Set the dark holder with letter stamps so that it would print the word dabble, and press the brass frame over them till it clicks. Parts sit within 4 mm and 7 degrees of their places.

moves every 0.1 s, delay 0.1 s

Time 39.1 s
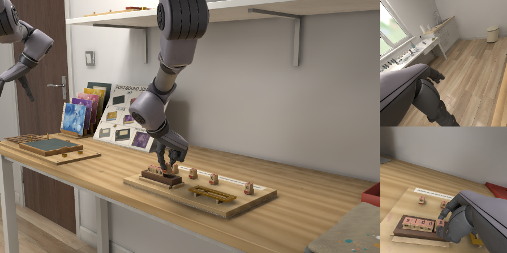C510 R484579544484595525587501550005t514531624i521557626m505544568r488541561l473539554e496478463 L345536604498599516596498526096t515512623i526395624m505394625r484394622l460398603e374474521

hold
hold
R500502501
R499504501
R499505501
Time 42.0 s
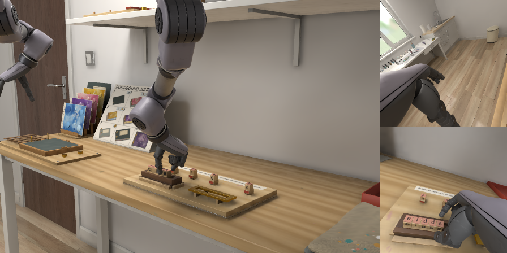C510 R485581545484595525587501550023t515518624i522569625m505543572r489540564l473538558e498478464 L345536604498599516596498526096t515512623i526395624m505394625r484394622l460398603e374474521

R542491482t500505500
R547497481t500504500m500500501
R549500480t500503500
R550500479500499500500
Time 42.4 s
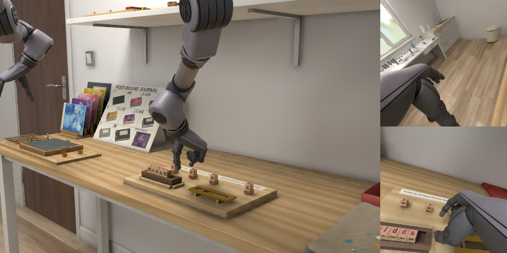C510 R503578537484595525587501550019t515522624i522569625m505543574r489540566l473538559e514470462 L345536604498599516596498526096t515512623i526395624m505394625r484394622l460398603e374474521

R548500479
R549500479
R549500479
R547500480500500500500
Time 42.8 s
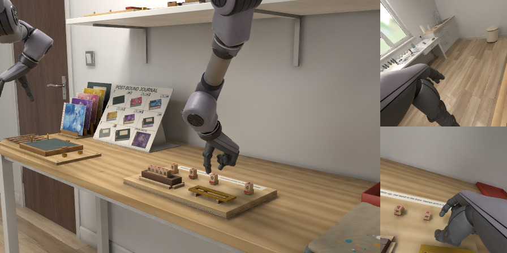C510 R524578528484595525586501551018t515524624i522569625m505543574r489540566l473538559e528462463 L345536604498599516596498526096t515512623i526395624m505394625r484394622l460398603e374474521

R541503483
R533507487
R521509492500500500500
R509509496
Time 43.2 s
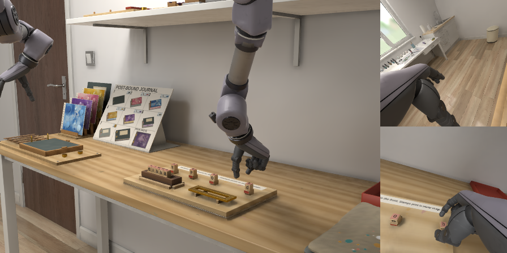C510 R541580521483595525586502551018t515524624i522569625m505543574r489540566l473538559e532459465 L345536604498599516596498526096t515512623i526395624m505394625r484394622l460398603e374474521

R502506498
hold
hold
hold
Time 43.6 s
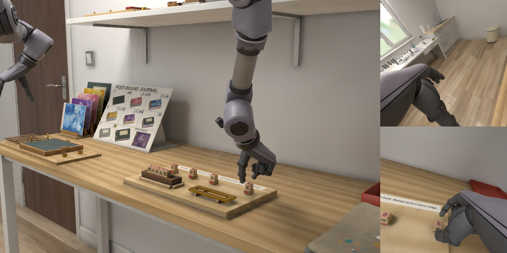C510 R542582520483595525586502551018t515524624i522569625m505543574r489540566l473538559e531460465 L345536604498599516596498526096t515512623i526395624m505394625r484394622l460398603e374474521

R501507502t500501500
R503513503500499500500t500504500i500496500
R502514503
R501510501t500504500
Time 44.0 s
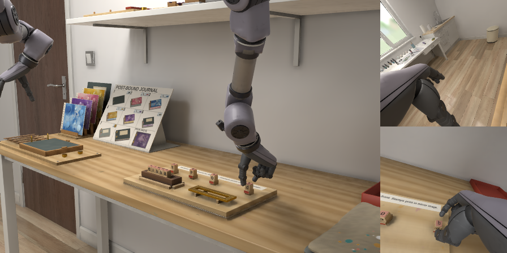C510 R543585521483595525585502552015t515526624i522568625m505543574r489540566l473538559e528464467 L345536604498599516596498526096t515512623i526395624m505394625r484394622l460398603e374474521

R500506500t500504500i500496500
Rt500504500i500496500
Rt500504500i500496500
Rt500504500i500496500
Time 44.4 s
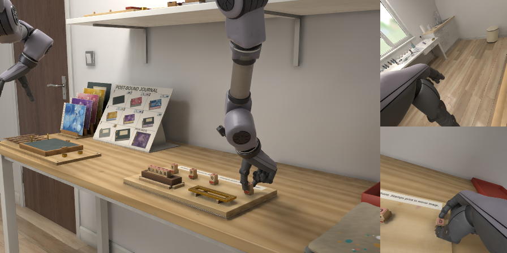C510 R543588521483595525585502552008t515530624i522563625m505543574r489540566l473538559e527465468 L345536604498599516596498526096t515512623i526395624m505394625r484394622l460398603e374474521

Rt500504500i500496500
R500499500t500504500i500496500
R500493500t500502499i500498499
R499484500t501504498i500496498m500500497r500500498l500500498
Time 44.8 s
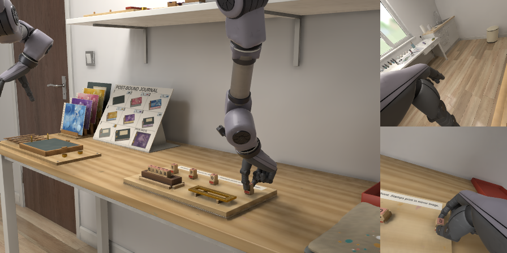C510 R543587521483595525585502552004t515533625i522560626m505543574r489540566l473538559e528464467 L345536604498599516596498526096t515512623i526395624m505394625r484394622l460398603e374474521

R495472502t501506498i500494498r500500497
R486466505t501506499m500500497l500500497
R470476510m500500497r500500497
R455490515
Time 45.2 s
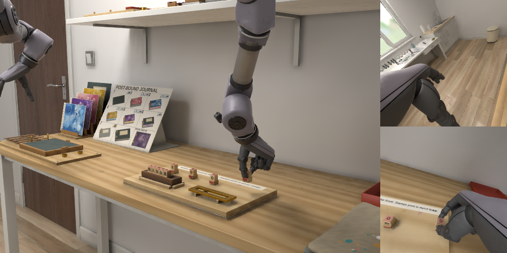C510 R539575522484595525585501552003t515533624i522560625m505543571r489540563l473538557e534456463 L345536604498599516596498526096t515512623i526395624m505394625r484394622l460398603e374474521

R447499518500501501500m500500497r500501498l500501499
R447500519
R448500518501501500500
R448501517
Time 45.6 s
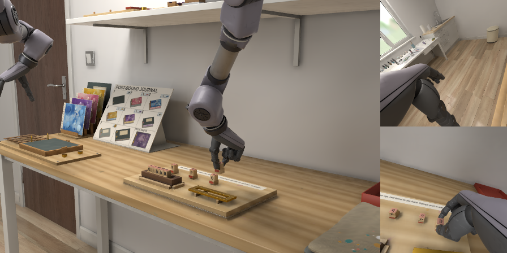C510 R517574530483595525586502551003t515533624i522560625m505544568r488541561l473538555e522464460 L345536604498599516596498526096t515512623i526395624m505394625r484394622l460398603e374474521

R448501517
R451500518
R456503515
R465508512
